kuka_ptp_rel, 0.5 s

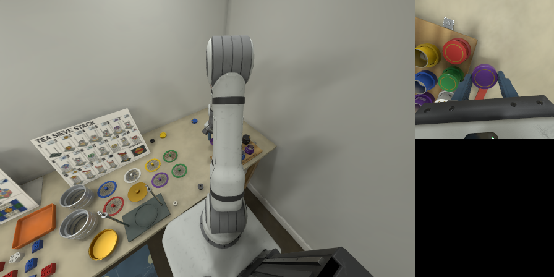R joints 31 27 122 0 32 32, 436 -224 96, 0 1 -100, 90 44 0, 49. Torso joints 485. Base. Head -33 48. Camera -10 107 735, 56 -36 -75, -54 -84 0

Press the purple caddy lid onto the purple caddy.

PTP_REL {A1 14.65, A2 0.38, A3 -0.88, A4 -0.08, A5 0.45, A6 -14.58}
GRIP(38.0)
